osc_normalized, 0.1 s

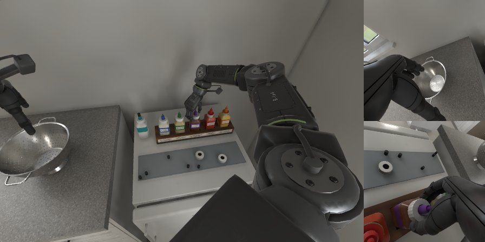R 487 -474 136, 0 -17 -98, -2 98 -17, 41, tips 13 12 105, 20 66 105, 5 66 105, -9 34 55, -18 33 50. L 510 31 447, 0 0 -100, -100 0 0, 81, tips 13 10 103, 18 -89 104, 3 -90 105, -11 -90 102, -24 -88 86. Base. Head -42 47. Camera 114 -55 691, 51 -45 -73, -67 -75 0

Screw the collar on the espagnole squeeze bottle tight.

[0.002, 0.002, 0.004, -0.001, 0.001, -0.014, 0.46, 0.000, 0.000, 0.000, 0.000, 0.000, 0.000, 0.000, 0.000, 0.000, 0.000, 0.000, 0.000, 0.000, 0.000, 0.000, 0.000, 0.000, 0.000, 0.000, 0.000, 0.000, -1.00, 0.000, 0.000, 0.000, 0.000, 0.000, 0.000, 0.000, 0.000, 0.000, 0.000, 0.000, 0.000, 0.000, 0.000, 0.000, 0.000, 0.000, 0.000, 0.000, 0.000]
